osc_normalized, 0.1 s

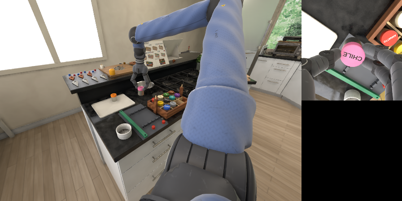R 587 -744 165, 2 1 -100, -97 -22 -2, 38, tips 0 -31 176, 15 29 178, -15 30 178. Base. Head -59 31. Camera 100 -87 543, 44 -73 -52, -86 -52 0

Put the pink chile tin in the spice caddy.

[-0.142, -0.058, -0.003, -0.002, 0.007, 0.013, 0.70, 0.000, 0.000, 0.000, 0.000, 0.000, 0.000, 0.000, 0.000, 0.000, 0.000, 0.000, 0.000, 0.000, 0.000]
